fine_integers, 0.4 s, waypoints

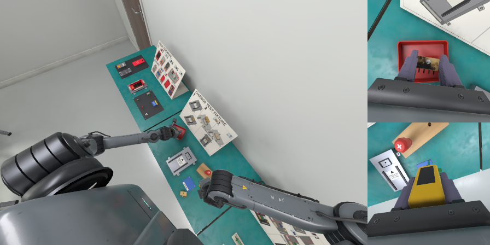R 224 -87 262, 0 0 -100, -44 -90 0, 46. L 401 283 72, 53 4 -85, 7 -100 0, 43. Base. Camera 203 39 971, 28 26 -92, 67 -74 0
22421,-8698,26246,30617,-7020,-9,4626,40123,28335,7204,-29985,-1100,-8688,4279,0,0,0

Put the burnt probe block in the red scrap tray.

22441,-8724,26346,30617,-7017,-8,3641,40480,29169,2885,-29937,-1333,-8665,5479,-24,-12,-2
